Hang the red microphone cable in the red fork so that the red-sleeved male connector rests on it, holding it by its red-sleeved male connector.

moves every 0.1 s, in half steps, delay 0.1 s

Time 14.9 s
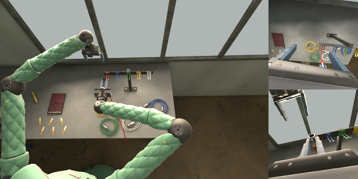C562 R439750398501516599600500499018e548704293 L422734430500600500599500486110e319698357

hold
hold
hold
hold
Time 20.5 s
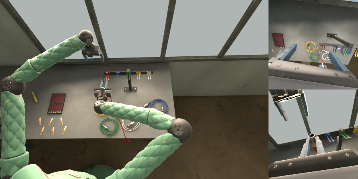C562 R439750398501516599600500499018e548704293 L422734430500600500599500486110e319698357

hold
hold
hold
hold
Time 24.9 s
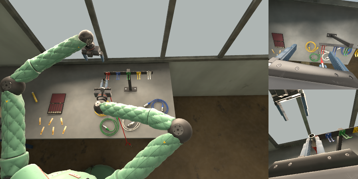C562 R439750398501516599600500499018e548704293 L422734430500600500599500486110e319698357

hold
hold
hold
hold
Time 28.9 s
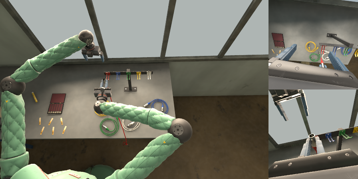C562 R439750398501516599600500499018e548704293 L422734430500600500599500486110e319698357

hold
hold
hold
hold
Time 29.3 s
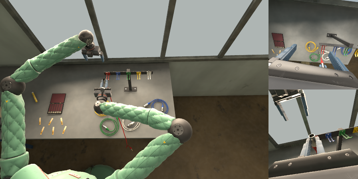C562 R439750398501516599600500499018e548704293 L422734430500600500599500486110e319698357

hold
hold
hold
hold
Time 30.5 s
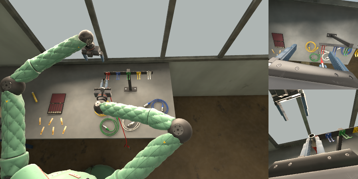C562 R439750398501516599600500499018e548704293 L422734430500600500599500486110e319698357

hold
hold
hold
hold
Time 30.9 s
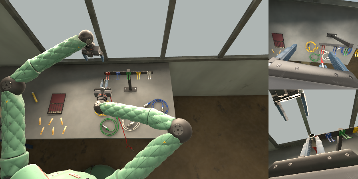C562 R439750398501516599600500499018e548704293 L422734430500600500599500486110e319698357

hold
hold
hold
hold
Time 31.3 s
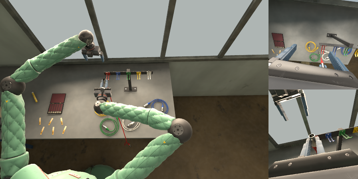C562 R439750398501516599600500499018e548704293 L422734430500600500599500486110e319698357

hold
hold
hold
hold
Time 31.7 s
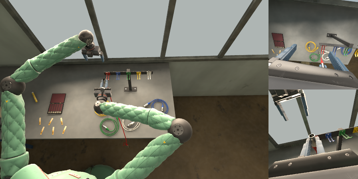C562 R439750398501516599600500499018e548704293 L422734430500600500599500486110e319698357

hold
hold
hold
hold
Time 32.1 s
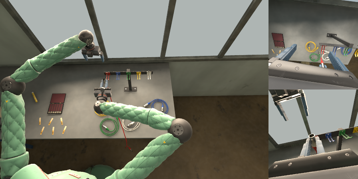C562 R439750398501516599600500499018e548704293 L422734430500600500599500486110e319698357

hold
hold
hold
hold
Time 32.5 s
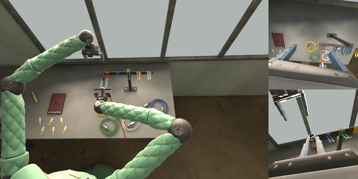C562 R439750398501516599600500499018e548704293 L422734430500600500599500486110e319698357

hold
hold
hold
hold
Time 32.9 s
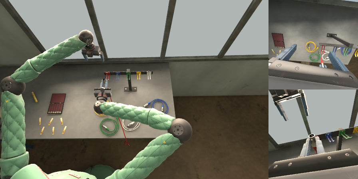C562 R439750398501516599600500499018e548704293 L422734430500600500599500486110e319698357

hold
hold
hold
hold
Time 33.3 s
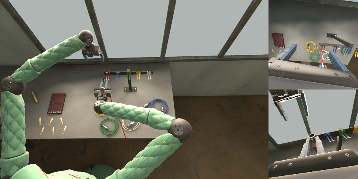C562 R439750398501516599600500499018e548704293 L422734430500600500599500486110e319698357

hold
hold
hold
hold
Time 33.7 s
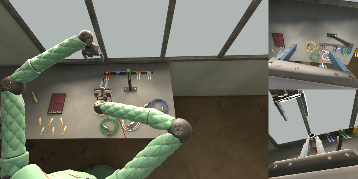C562 R439750398501516599600500499018e548704293 L422734430500600500599500486110e319698357

hold
hold
hold
hold
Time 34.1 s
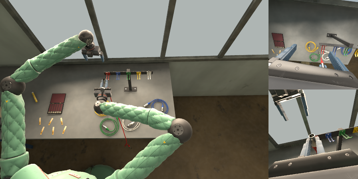C562 R439750398501516599600500499018e548704293 L422734430500600500599500486110e319698357

R507480489e500484487
R519462479503500500500e507462464
R532442466504500499500e520464442
R540430457504500499500e535484433
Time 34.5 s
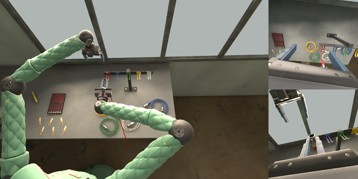C562 R441747396501515599600500499018e548700288 L422734431500600500599500486110e319698357

R549418450504500499500 L499498496
R555410450506500501500
R555410450506500501500
R554410449506500501500 L496498501
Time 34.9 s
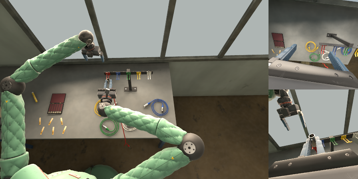C562 R451731387501512599600500500018e557696270 L422734430500600500599500486110e319698357

R552408447504500499500
R552408447504500499500
R554406446506500501500e537532418
R555410447506500501500e535538425
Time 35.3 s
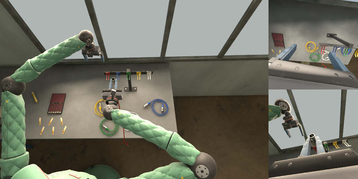C562 R463713376500509600600500500018e566698250 L422734430500600500599500486110e319698357

R555408447507500499500e532540428
R554408449e525536433
R554408449506500501500e522538438
R555406447506500501500e520540442
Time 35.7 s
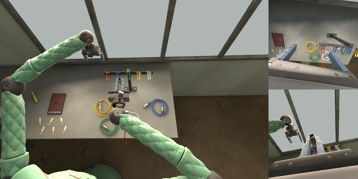C562 R475696366500506600600500500018e572706233 L422734430500600500599500486110e319699357

R555408445507500499500e518544449
R554408446e514538457
R555406445506502501500
R555408447506502501500
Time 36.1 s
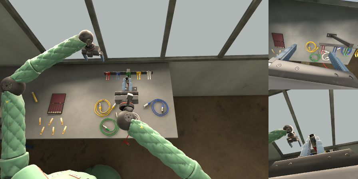C562 R487678355500502600600500500018e576714220 L422734430500600500599500486110e319699357

R554406449507500499500
R552406450506500498500
R549406452506500501500
R550402454506500501500e501508489
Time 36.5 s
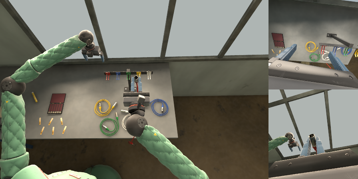C562 R498659345500499600600500500018e577719213 L422734430500600500599500486110e319699357

R547398457506500501500e501502494
R547396457507502499500
R545396461
R544392462506500498500
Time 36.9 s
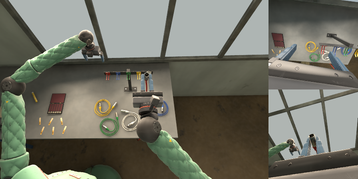C562 R509640336500496600600500500018e577719210 L422734430500600500599500486110e319699357

R542390466507500499500
R539392468e489468506
R537392473506500501500
R537390475506500501500
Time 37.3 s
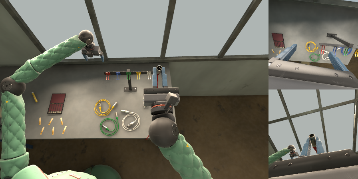C562 R518618329500492600600500500018e575712209 L422734430500600500599500486110e319699357

R534388475507502499500
R532388476507502499500
R530386480507500499500e477446516
R530384483506500501500e474442521
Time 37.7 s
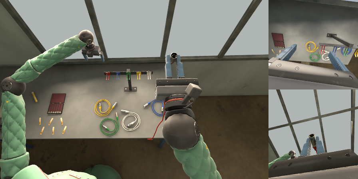C562 R526597325500489599600500500018e571702209 L422734430500600500599500486110e319699357

R526396487506500501500
R520410489506502501500
R515430490506502501500
R509446492
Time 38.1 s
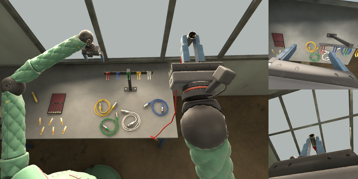C562 R533576323500486599600500500018e565690211 L422734431500600500599500486110e319699357

R505470493
R499486496502500499500
hold
hold
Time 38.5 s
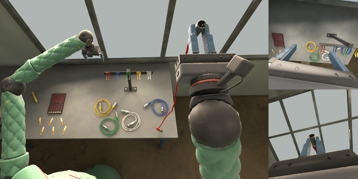C562 R535569322501485599600500499018e562686212 L422734430500600500599500486110e319699357

hold
hold
R492496496
R491496495
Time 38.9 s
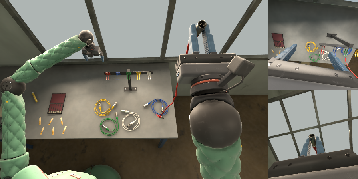C562 R535569322500485599600500500018e562686212 L422734430500600500599500486110e319699357

hold
hold
hold
hold
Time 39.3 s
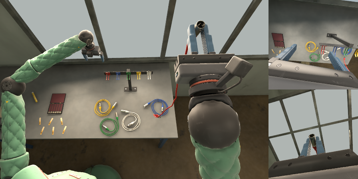C562 R534569322500485599600500500018e562686212 L422734430500600500599500486110e319699357

hold
hold
hold
hold
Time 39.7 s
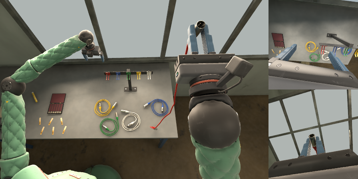C562 R534569322500485599600500500018e562686212 L422734430500600500599500486110e319699357

hold
hold
hold
hold
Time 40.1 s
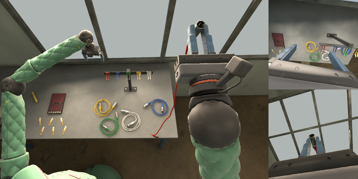C562 R534569322500485599600500500018e562686212 L422734430500600500599500486110e319699357

hold
hold
hold
hold
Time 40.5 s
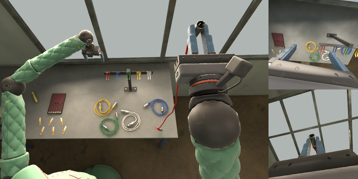C562 R534569322500485599600500500018e562686212 L422734430500600500599500486110e319699357

hold
hold
hold
hold
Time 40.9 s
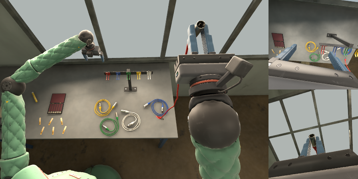C562 R534569322500485599600500500018e562686212 L422734430500600500599500486110e319699357

hold
hold
hold
hold
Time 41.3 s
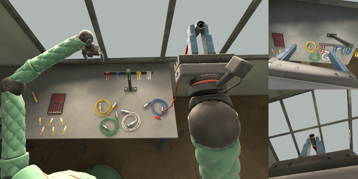C562 R534569322500485599600500500018e562686212 L422734430500600500599500486110e319699357

hold
hold
hold
hold
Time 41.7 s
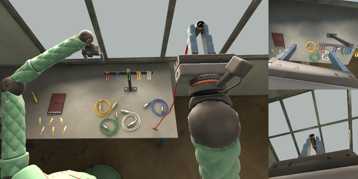C562 R534569322500485599600500500018e562686212 L422734430500600500599500486110e319699357

hold
hold
hold
hold
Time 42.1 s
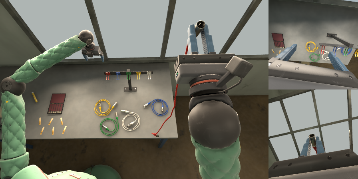C562 R534569322500485599600500500018e562686212 L422734430500600500599500486110e319699357

hold
hold
hold
hold
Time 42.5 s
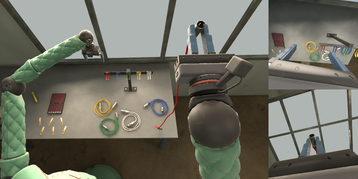C562 R534569322500485599600500500018e562686212 L422734430500600500599500486110e319699357

hold
hold
hold
hold
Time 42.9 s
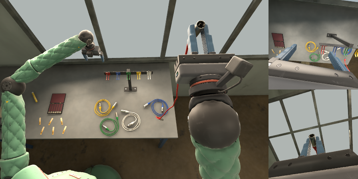C562 R534569322500485599600500500018e562686212 L422734430500600500599500486110e319699357

hold
hold
hold
hold
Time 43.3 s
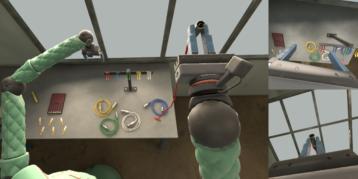C562 R534569322500485599600500500018e562686212 L422734430500600500599500486110e319699357

hold
hold
hold
hold
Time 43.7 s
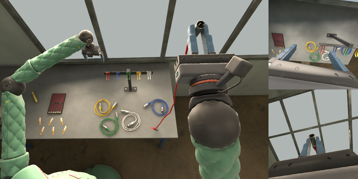C562 R534569322500485599600500500018e562686212 L422734430500600500599500486110e319699357

hold
hold
hold
hold
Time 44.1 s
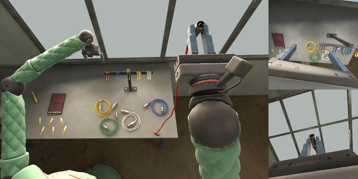C562 R534569322500485599600500500018e562686212 L422734430500600500599500486110e319699357

hold
hold
hold
hold
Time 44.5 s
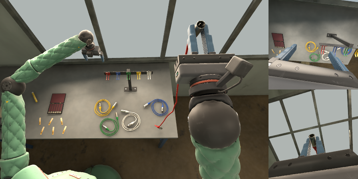C562 R534569322500485599600500500018e562686212 L422734430500600500599500486110e319699357

hold
hold
hold
hold
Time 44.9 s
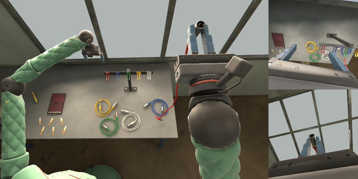C562 R534569322500485599600500500018e562686212 L422734430500600500599500486110e319699357

hold
hold
hold
hold
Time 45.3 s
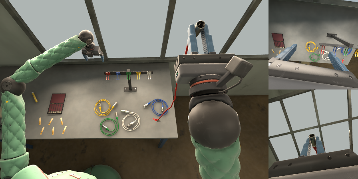C562 R534569322500485599600500500018e562686212 L422734430500600500599500486110e319699357

hold
hold
hold
hold
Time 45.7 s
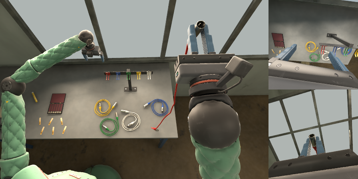C562 R534569322500485599600500500018e562686212 L422734430500600500599500486110e319699357

hold
hold
hold
hold
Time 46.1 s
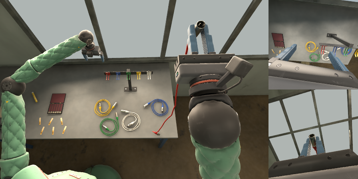C562 R534569322500485599600500500018e562686212 L422734430500600500599500486110e319699357

hold
hold
hold
hold
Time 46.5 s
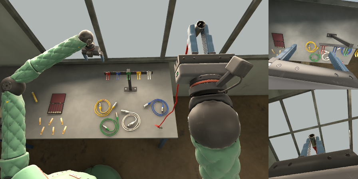C562 R534569322500485599600500500018e562686212 L422734430500600500599500486110e319699357

hold
hold
hold
hold
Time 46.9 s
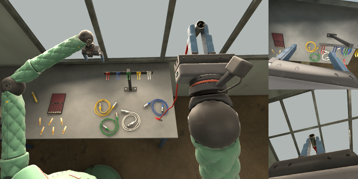C562 R534569322500485599600500500018e562686212 L422734430500600500599500486110e319699357

hold
hold
hold
hold
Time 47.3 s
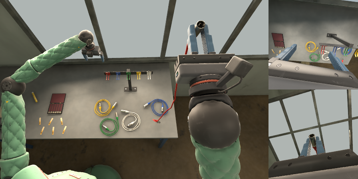C562 R534569322500485599600500500018e562686212 L422734430500600500599500486110e319699357

hold
hold
hold
hold
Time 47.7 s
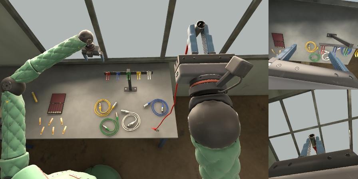C562 R534569322500485599600500500018e562686212 L422734430500600500599500486110e319699357

hold
R490512510500500500500
R483528527
R480540539497500500500
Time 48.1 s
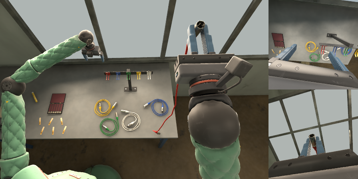C562 R534570323500485599600500500018e563686212 L422734430500600500599500486110e319699357

R479546540e512518521
R478550539496500501500e512520521
R476552537496500501500e512520518
R476554537494498499500e513520516
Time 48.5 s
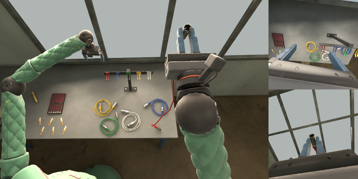C562 R530580331501487599600500499018e565689214 L422734431500600500599500486110e319699357

R475560539e513520516
R472570541496500498500e514526514
R469580544494500499500e515528516
R467590545493500501500e517532515
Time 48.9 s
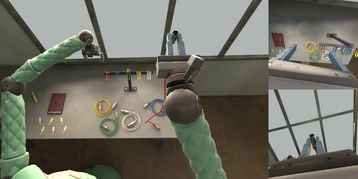C562 R526593340500490600600500500018e567693215 L422734430500600500599500486110e319699357

R466598543493500501500e517534515
R463602537494500499500e517536512
R462602533494500499500e517536512
R464604532493498501500e516534513
